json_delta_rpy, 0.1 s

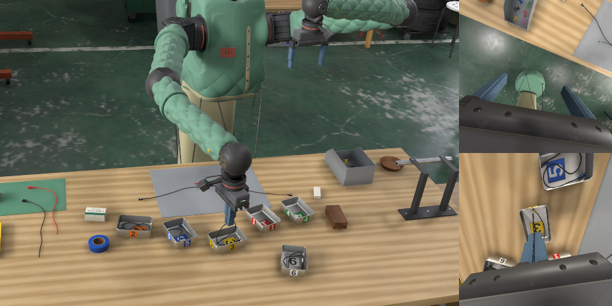R 1078 -412 88, 0 0 -100, -99 -13 0, 2. L 631 45 343, 0 0 -100, 0 -100 0, 110. Camera 2277 -999 1123, -77 37 -52, 38 92 8

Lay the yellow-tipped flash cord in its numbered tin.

{"right": {"position": {"x": -0.6, "y": -0.1, "z": -10.2}, "rotation": {"roll": -0.1, "pitch": -0.1, "yaw": -11.5}, "grip": 0.03}, "left": {"position": {"x": 0.0, "y": -0.1, "z": 0.0}}}
